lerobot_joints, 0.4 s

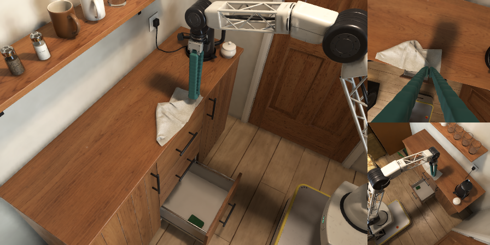R joints 0 32 73 0 75 -7, 981 6 819, 0 0 -100, 13 -99 0, 1. Torso joints 225. Camera 513 942 1822, 31 -57 -76, -86 -51 3
{"j1.pos": -0.5, "j2.pos": 31.9, "j3.pos": 73.3, "j4.pos": -0.2, "j5.pos": 74.9, "j6.pos": -7.1, "grip.pos": 0, "t1.pos": 224.9}

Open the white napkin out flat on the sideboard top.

{"j1.pos": -1.1, "j2.pos": 32.3, "j3.pos": 71.1, "j4.pos": -0.3, "j5.pos": 76.6, "j6.pos": -11.1, "grip.pos": 0, "t1.pos": 224.9}
